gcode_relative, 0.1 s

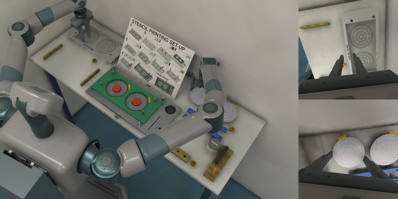R 737 -374 32, 0 0 -100, -44 -90 0, 127. L 762 379 110, 0 1 -100, 98 -19 -1, 38. Base. Camera -203 -545 1339, 50 26 -83, 46 -89 0

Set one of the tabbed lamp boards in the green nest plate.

T1 G91 G1 X-0.6 Y-0.1 Z3.0 A0.0 B0.0 C0.0 S121.8
